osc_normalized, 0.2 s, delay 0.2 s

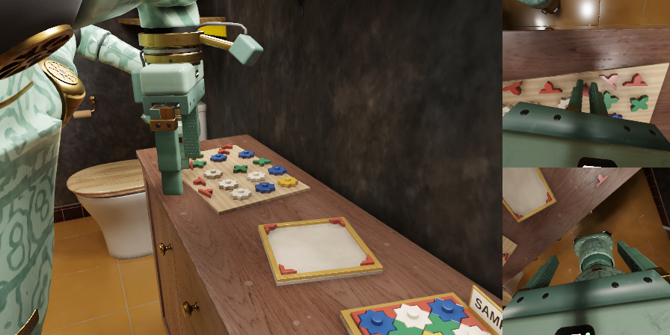R 412 3 1000, 0 0 -100, 0 -100 0, 110. L 292 548 801, -1 0 -100, -19 98 1, 13. Base. Camera 515 -450 1169, -4 93 -36, 100 4 -3

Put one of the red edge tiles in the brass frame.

[0.000, 0.000, 0.000, 0.000, 0.000, 0.000, -1.00, 0.196, -0.189, 0.011, 0.000, 0.000, 0.000, 1.00, 0.000, 0.000, 0.000]
